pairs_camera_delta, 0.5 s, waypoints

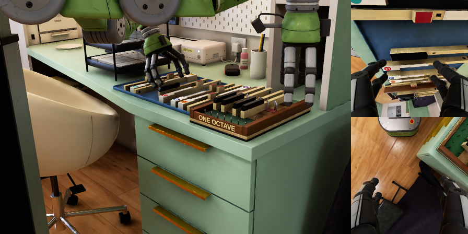R 238 -57 795, 3 94 35, 19 -35 92, 126, tips 18 -74 147, 18 74 147, -18 74 147, -18 -74 147. L -15 -130 1326, 41 91 5, 74 -36 57, 99, tips 18 58 146, 18 -57 146, -18 -57 147, -18 58 147. Base. Camera 407, -3 -94 -35

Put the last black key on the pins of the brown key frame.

R: position x=+0 y=+0 z=+0 rotation rx=+0.0 ry=+0.0 rz=+0.0 | L: position x=+1 y=+21 z=+8 rotation rx=+0.1 ry=-0.1 rz=+0.0 grip=+1 thumb thumb_x=+0 thumb_y=+0 thumb_z=+0 index index_x=+0 index_y=+0 index_z=+0 middle middle_x=+0 middle_y=+0 middle_z=+0 ring ring_x=+0 ring_y=+0 ring_z=+0 | base forward=+0 left=+0 turn_left=+0.0
